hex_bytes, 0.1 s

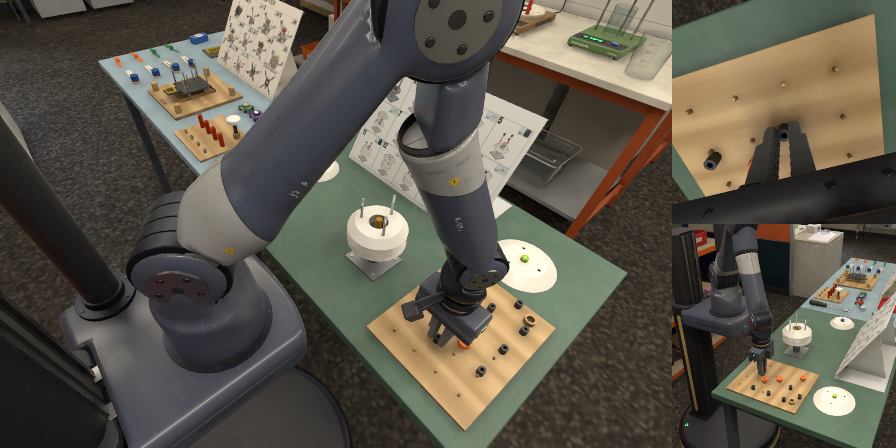R 196 615 313, -1 100 0, -64 0 77, 13. Base. Camera 644, 1 72 69, 100 -2 0

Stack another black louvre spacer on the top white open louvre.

80380D78D800800800EA6800800800
